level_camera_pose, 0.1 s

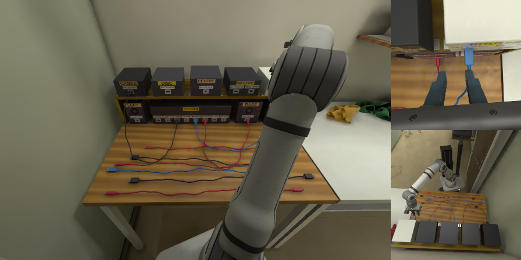R 359 329 674, -2 93 38, 100 0 5, 28. Base. Head -21 41. Camera 1359, 0 66 76, 100 0 0
R590582419498593538600500505028 B500500500 E500500

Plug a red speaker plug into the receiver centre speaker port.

R577582415495593537599500515024
